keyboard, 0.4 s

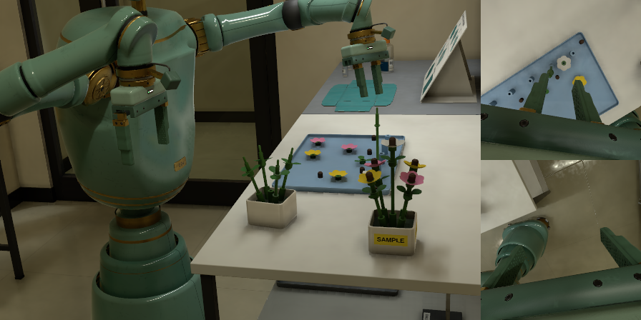R -202 374 1185, 0 100 0, -42 0 -91, 110. L 298 425 1681, 11 97 -24, -89 -1 -46, 36. Base. Camera 1457, -3 33 94, 100 8 0

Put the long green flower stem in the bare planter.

L> d11 f15 w6
